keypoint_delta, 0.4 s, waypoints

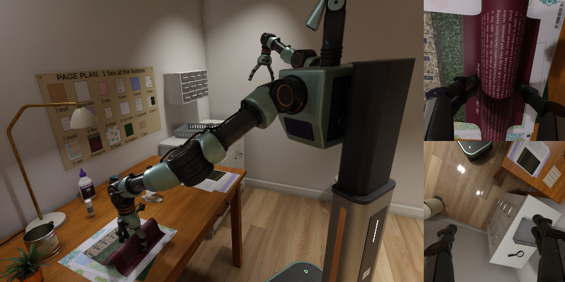R 310 123 1484, -16 99 3, -99 -16 -5, 126, tips 0 -75 146, 12 74 147, -12 74 147. L -330 621 662, -1 100 0, 89 1 -46, 68, tips 0 48 145, 12 -37 147, -12 -37 147. Base. Camera 640, -2 33 94, 100 6 0

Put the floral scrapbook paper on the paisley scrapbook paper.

R500500500 L496472505479500512522500490t500483500i500508500m500508500 B500500500
